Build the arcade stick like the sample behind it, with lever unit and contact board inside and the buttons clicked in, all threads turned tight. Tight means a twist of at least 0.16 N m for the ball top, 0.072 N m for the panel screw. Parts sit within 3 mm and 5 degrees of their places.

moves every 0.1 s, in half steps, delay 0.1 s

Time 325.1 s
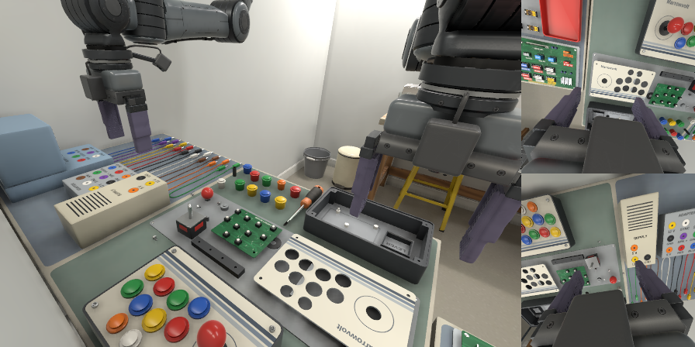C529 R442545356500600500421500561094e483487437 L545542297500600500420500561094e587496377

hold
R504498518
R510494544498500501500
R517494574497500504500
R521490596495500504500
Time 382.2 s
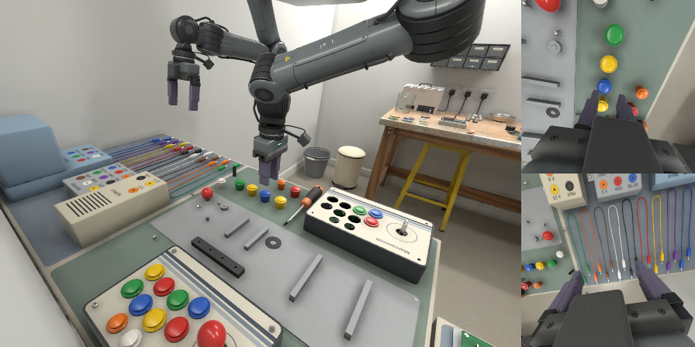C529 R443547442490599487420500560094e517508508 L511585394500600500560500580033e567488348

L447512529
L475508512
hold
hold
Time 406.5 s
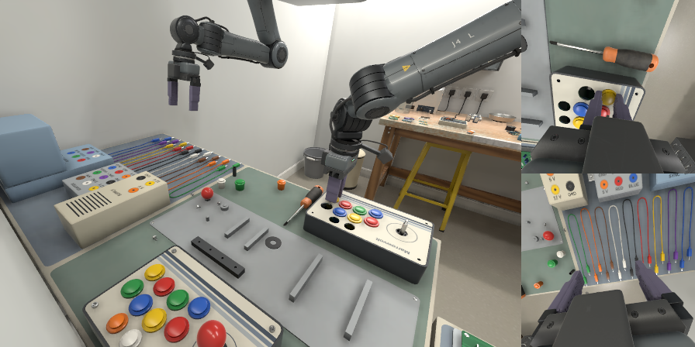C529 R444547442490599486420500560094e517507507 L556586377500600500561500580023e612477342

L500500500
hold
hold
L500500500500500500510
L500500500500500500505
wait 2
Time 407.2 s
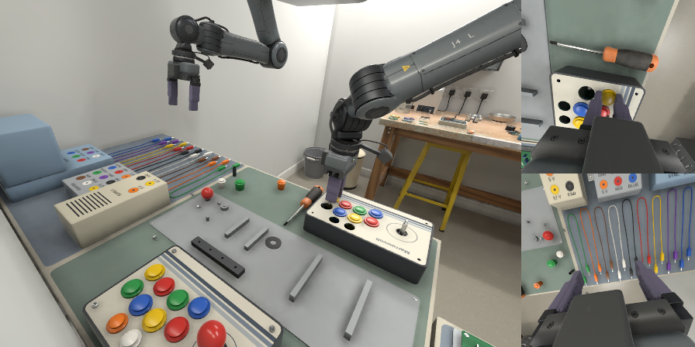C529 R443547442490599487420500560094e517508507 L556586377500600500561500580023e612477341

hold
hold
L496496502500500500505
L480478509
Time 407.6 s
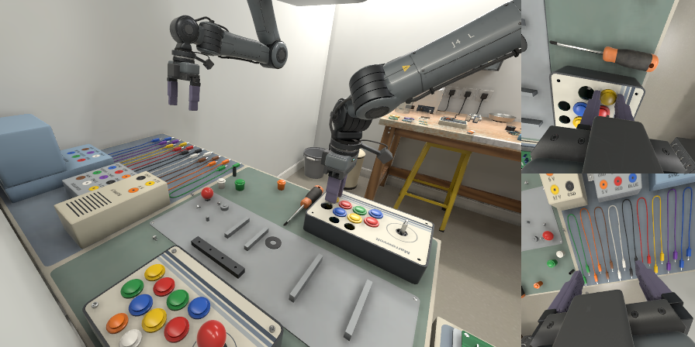C529 R443547442490599487420500560094e517508507 L556586377500600500561500580028e612477341

L458462520
L422474537
L395496549e383552511
L380508559e367554523
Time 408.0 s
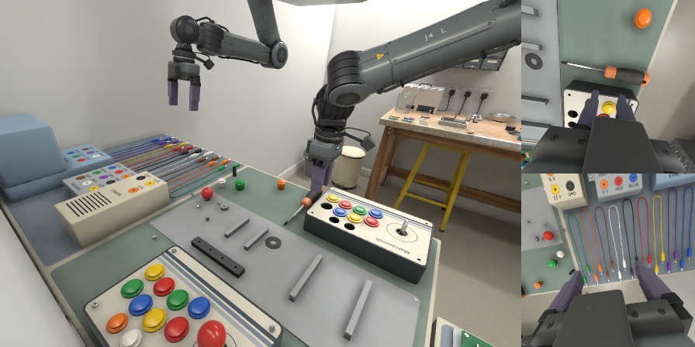C529 R444547442490599487420500560094e517508507 L543581383500600500561500580033e604481341

L381510556e371548536
L382510555e376540547
L383510557e380530554
L381510556e384520559
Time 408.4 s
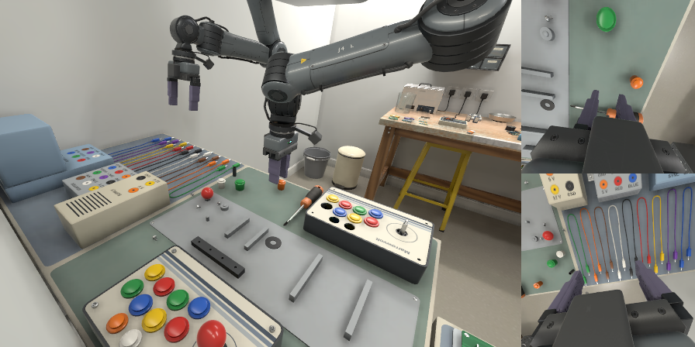C529 R443547442490599487420500560094e517508508 L517583395500600500561500580033e576491348

L386510554e393512564
L410512543e416506557
L436514532e443502542
L467510515
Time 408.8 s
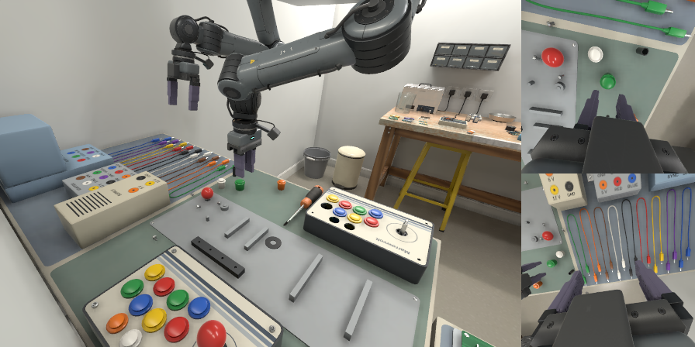C529 R443547442490599487420500560094e517508508 L494586405500600500561499580033e553494361

hold
hold
hold
L502518499
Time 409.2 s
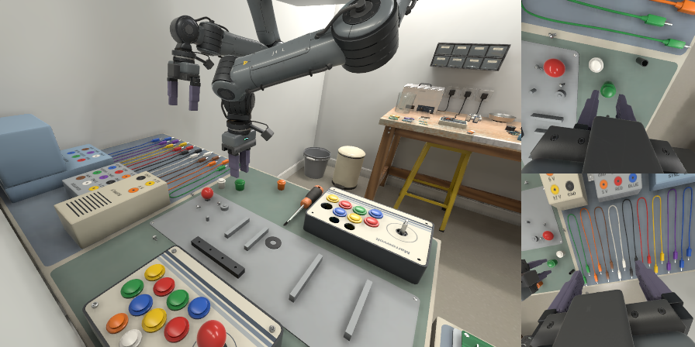C529 R443547442490599487420500560094e517508507 L492587407500600500561500580033e549494364

L503532501
L503532501
L500526500
L501516497
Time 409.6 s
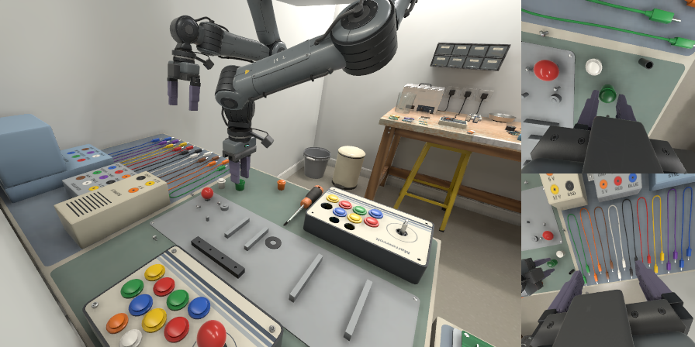C529 R443547442490599487420500560094e517508507 L492593407500600500561500580033e549495366

hold
hold
L500500500500500500467
hold
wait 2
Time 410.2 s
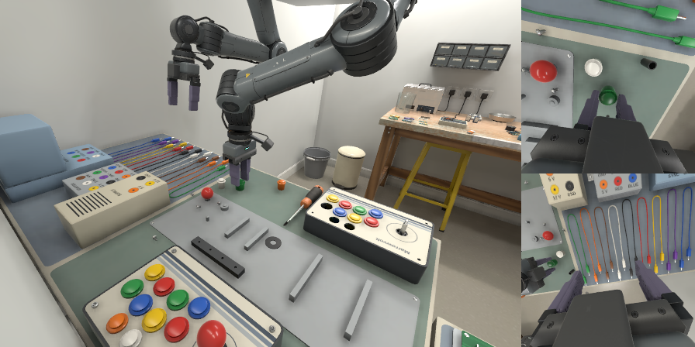C529 R443547442490599487420500560094e517508507 L492594406500600500561500580033e549496366

hold
hold
hold
hold
L523482487
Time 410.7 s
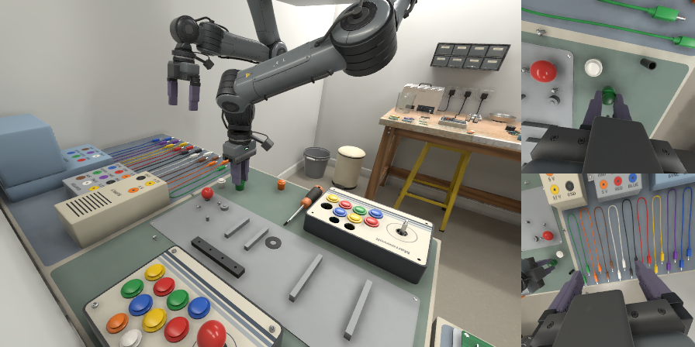C529 R443547442490599487420500560094e517508507 L492594406500600500561500580023e549496366

L547466469
L575464449
L595468438
L605470431e601472428
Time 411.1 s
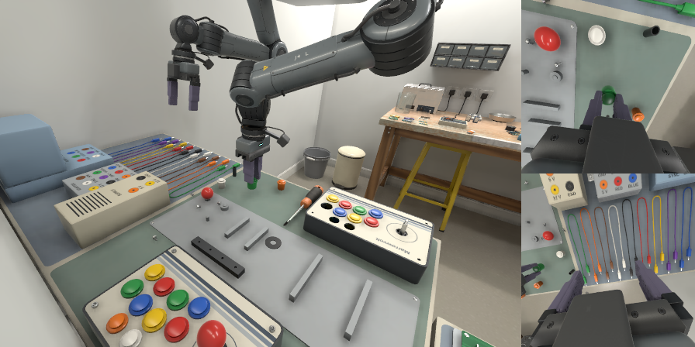C529 R443547442490599486420500560094e517508507 L505587399500600500561500580023e559495358

L606472430e604462435
L605472431e609458444
L605472431e613452453
L605472431e615446463
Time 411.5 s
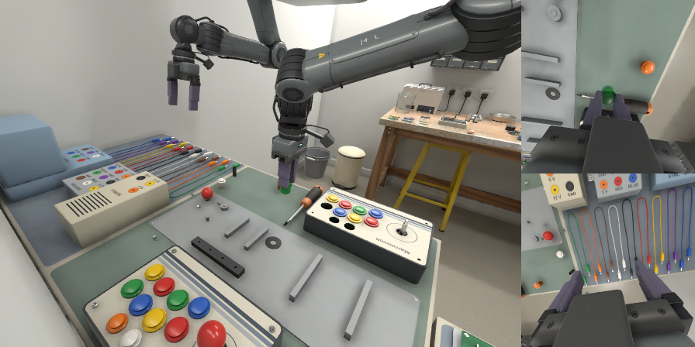C529 R443547442490599486420500560094e517508507 L528581383500600500561500580023e582487344

L600476435e612442476
L579490447
L554504464
L527508483
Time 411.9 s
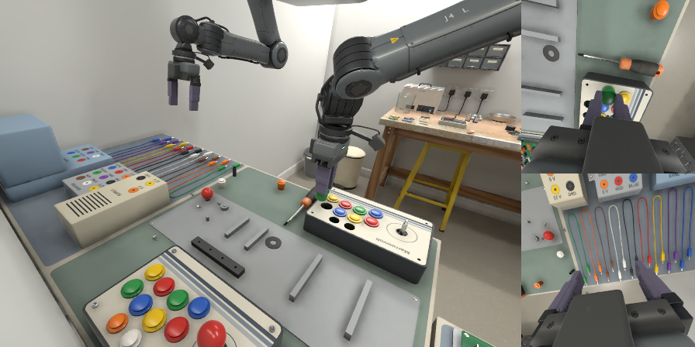C529 R444547442490599486420500560094e517508507 L548577370500600500561500580023e606475338

hold
L500502500
hold
hold
hold
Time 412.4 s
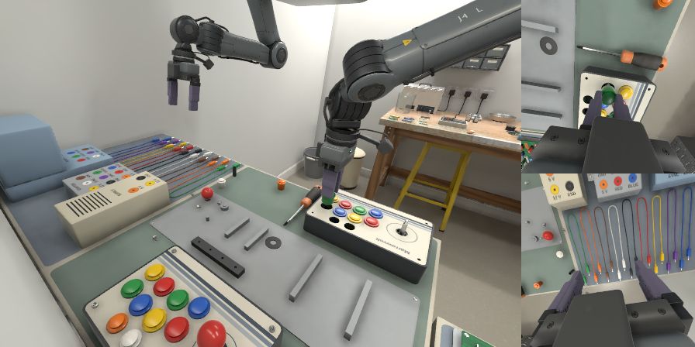C529 R443547442490599487420500560094e517508507 L550578369500600500561500580023e610474338

L500516500
L500532500
L500536500
L499530498
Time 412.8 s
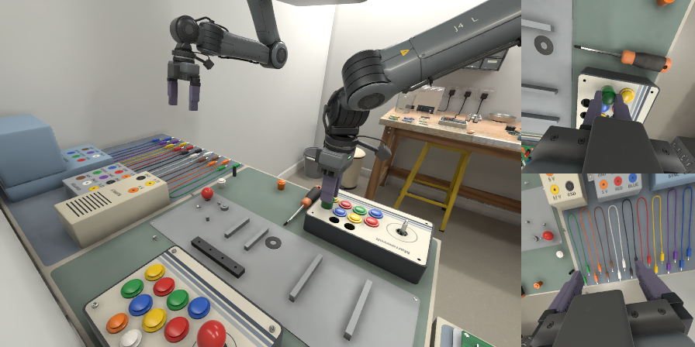C529 R443547442490599487420500560094e517508507 L550582369500600500561500580023e609475339

L500524500
L500520500
L500518500
L500520500
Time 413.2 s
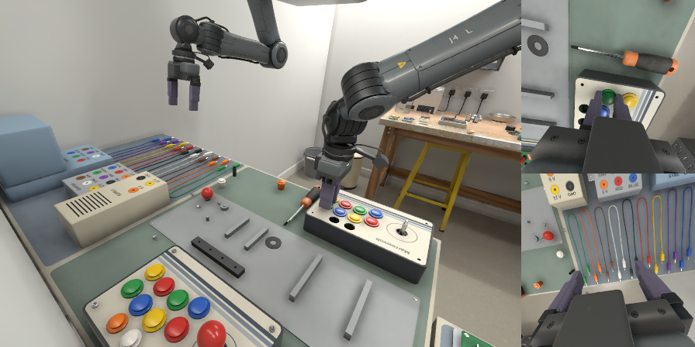C529 R444547442490599486420500560094e517508507 L550586369500600501561500579023e609477340

L498512501
L500502500
L500500500
hold
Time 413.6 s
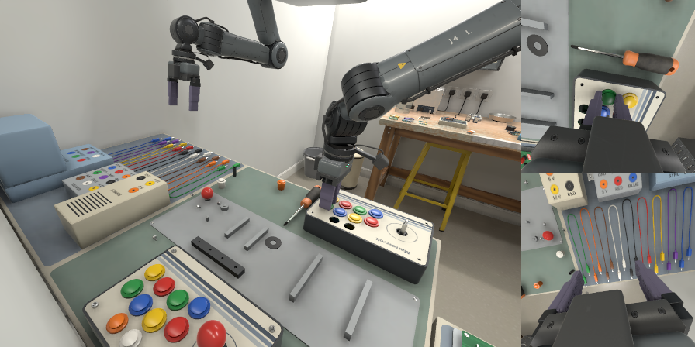C529 R443547442490599487420500560094e517508507 L550586369500600500561500579023e609478340

hold
L498500501500500500510
L498500501500500500505
hold
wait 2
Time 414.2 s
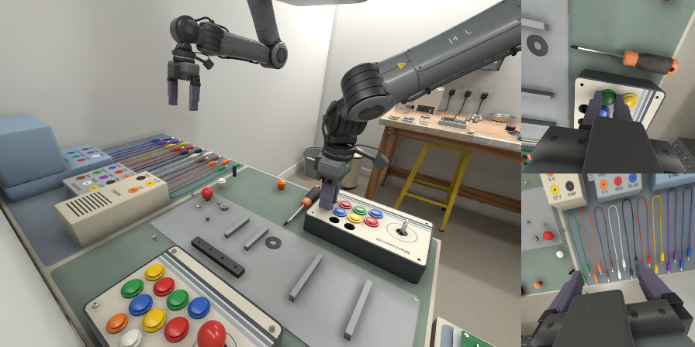C529 R443547442490599487420500560094e517508507 L550586369500600500561500579032e609478340

hold
L498496501500502500500
L485478509500510500500
L463462520500522500500
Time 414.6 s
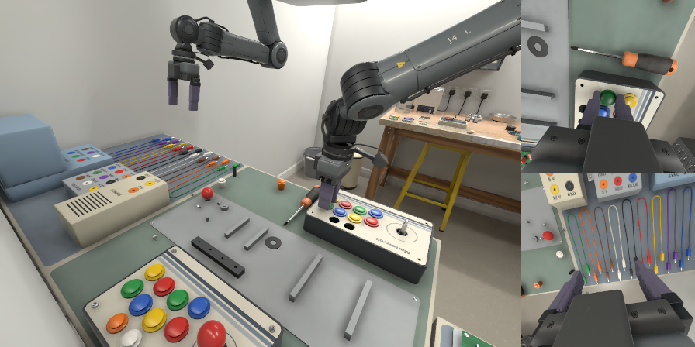C529 R443547442490599487420500560094e517508507 L549585369500600500562500579028e608478340

L428474536500544500500e421514491
L401496553500562500500e380528499
L388506562500568500500
L388508562500570500500
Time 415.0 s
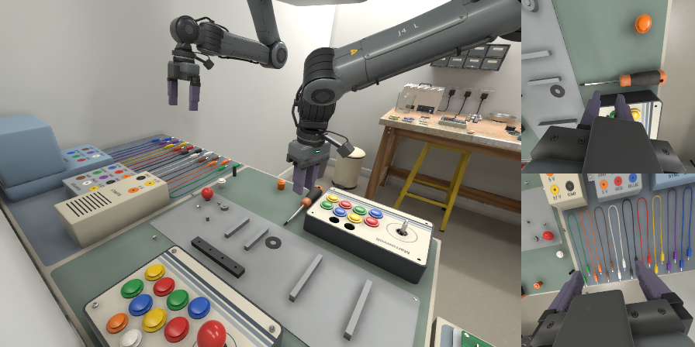C529 R443547442490599487420500560094e517508507 L532581378500600500586500551028e593480339

L389508561500570500500
L389508561500570500500
L389506561500570500500
L391508560498570501500e374492557
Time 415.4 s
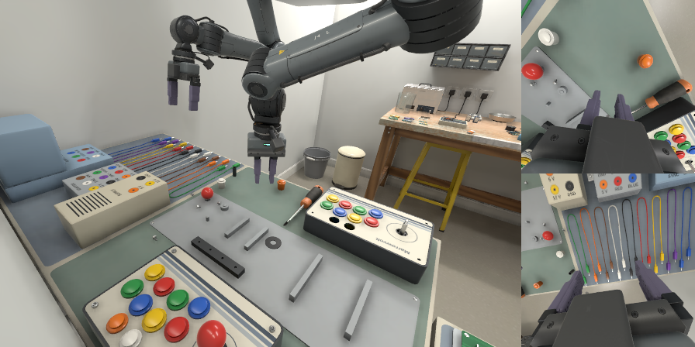C529 R443547442490599487420500560094e517508508 L507583392500600500600500499028e564485346

L389508559498570501500e379484568
L392508557500568500500e390482576
L414510547500554500500
L438514533501538502500
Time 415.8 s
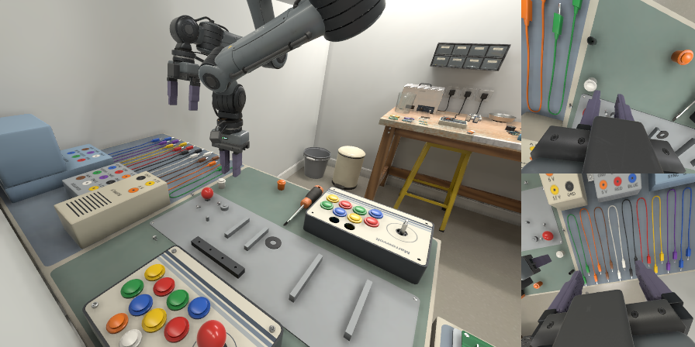C529 R443547442490599487420500560094e517508508 L484585404500600500587500450028e537483361

L470510516501520502500
hold
L500500500
hold
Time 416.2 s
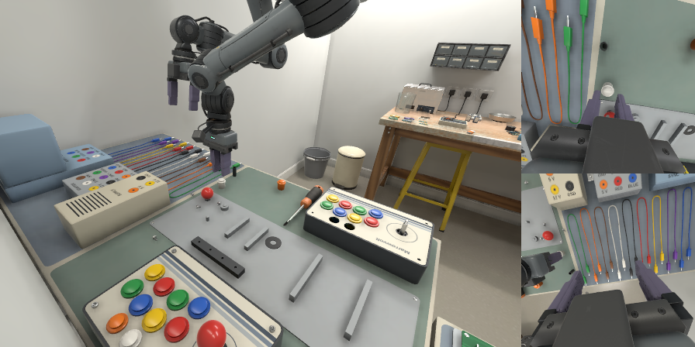C529 R443547442490599487420500560094e517508507 L478587407500600500579500439028e530482369

L498502501
L500516500
L500530500
L501532502
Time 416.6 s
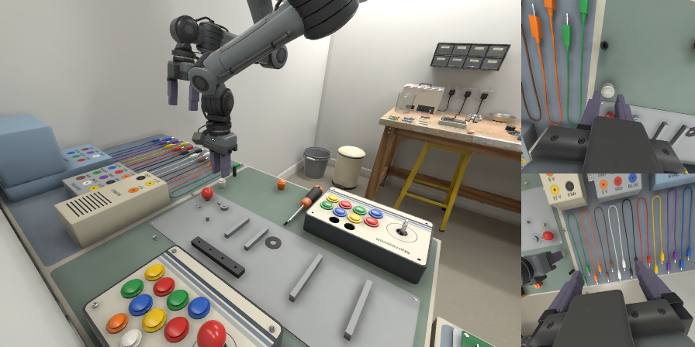C529 R443547442490599487420500560094e517508507 L478589407500600500580500439028e530482369

L500526500
L500514500
hold
hold
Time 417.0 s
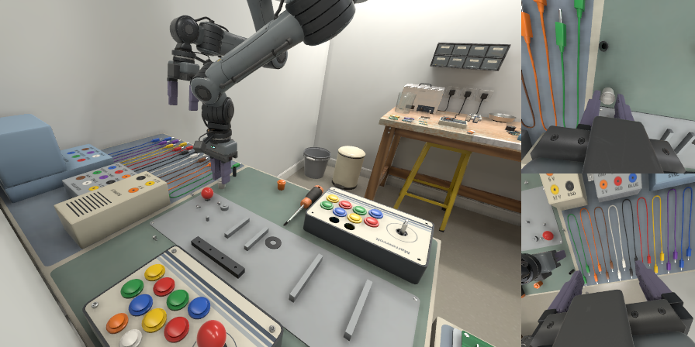C529 R443547442490599487420500560094e517508507 L478594408500600500580500439028e530484372

L499500498500500500472
hold
hold
hold
hold
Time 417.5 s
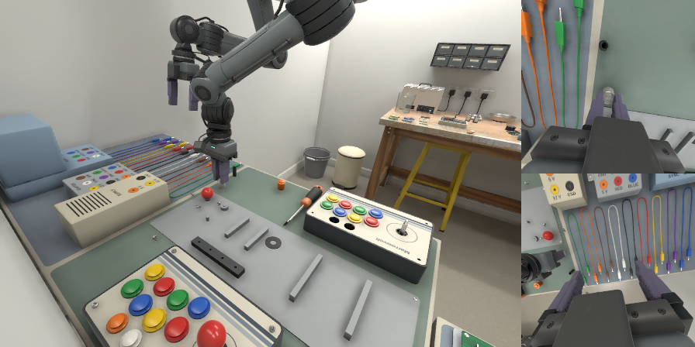C529 R443547442490599487420500560094e517508507 L477594407500600500580500439018e530484372

hold
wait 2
L519484489
L540470472
L565472450
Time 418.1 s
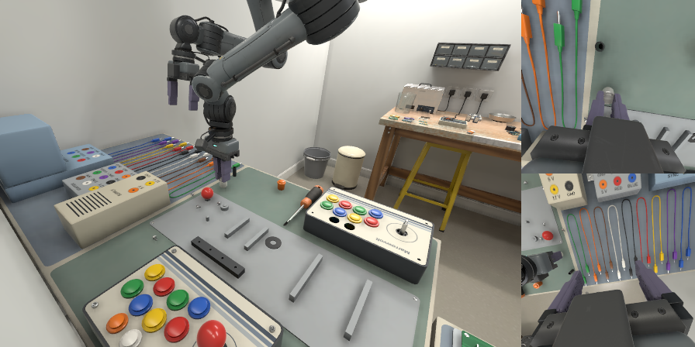C529 R443547443490599487420500560094e517508507 L480591406499600500579500439017e531484370

L583478437
L595480433
L595480433
L592480432
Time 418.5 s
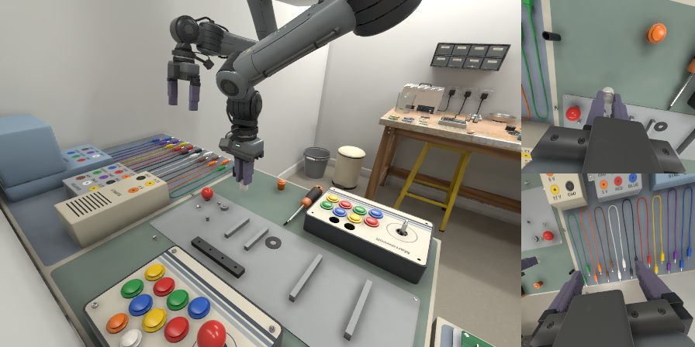C529 R443547442490599486420500560094e517508507 L499586393499600500580501439017e545481352

L592480432e583466437
L592482432e585460442
L595482433
L593480434
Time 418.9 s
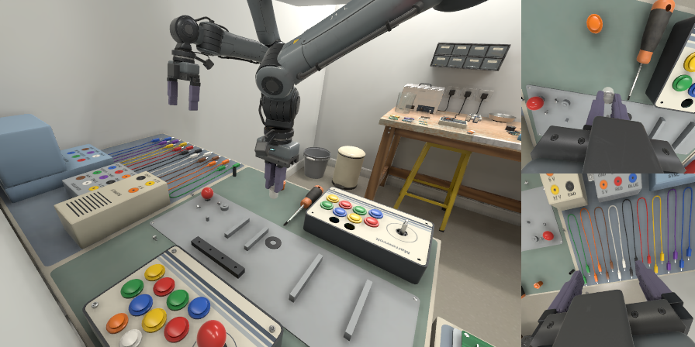C529 R443547442490599486420500560094e517508507 L519582378499600500580500439017e565473337

L592480432
L592480432
L594482432
L592482432
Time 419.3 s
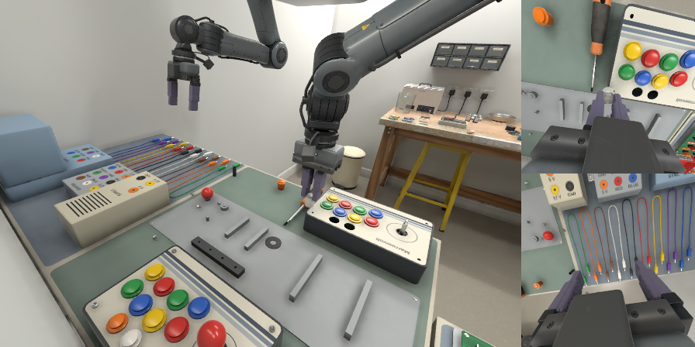C529 R443547442490599486420500560094e517508507 L540577363499600500580500439017e588464330

L587486437e593454500
L566504453
L540520472
L518518487
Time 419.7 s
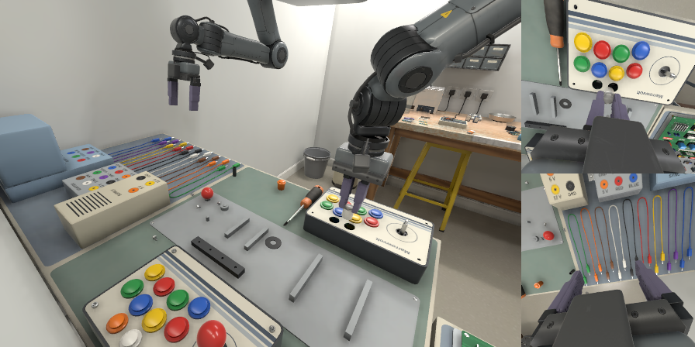C529 R444547442490599486420500560094e517508507 L557576351500600500580500439017e608456330

hold
hold
hold
hold
hold
